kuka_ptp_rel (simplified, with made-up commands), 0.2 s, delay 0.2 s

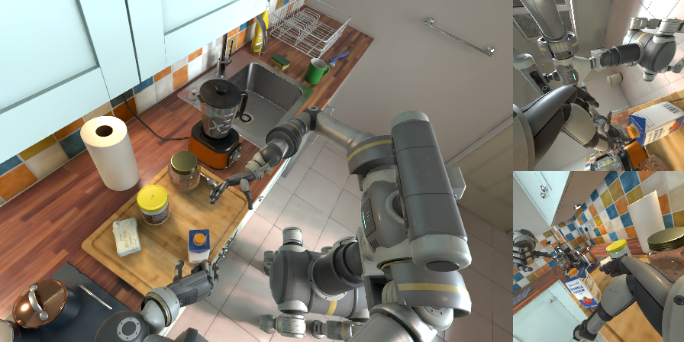R joints 60 58 -56 129 -137 25 -78, 544 -37 142, 1 94 -33, 100 1 3, 81, tips 13 -17 99, 18 92 103, 3 96 102, -10 96 98, -24 93 82. L joints 105 42 -80 65 150 -108 -156, 602 164 220, 7 -82 -57, 100 8 0, 41, tips 13 -2 105, 13 -76 106, 5 -36 62, -8 -34 55, -18 -33 50. Torso joints 217. Camera 590 313 820, -13 -58 -81, -97 -8 21

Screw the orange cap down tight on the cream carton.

END
